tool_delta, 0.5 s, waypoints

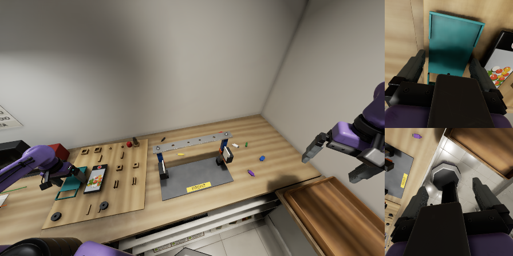R 363 326 197, 0 100 0, 84 0 -55, 94. L -583 647 310, 0 100 0, 98 0 19, 94. Base. Camera 684, 0 69 73, 100 0 0

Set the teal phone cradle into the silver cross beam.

R500500500 L500500500500500500475 B500500500
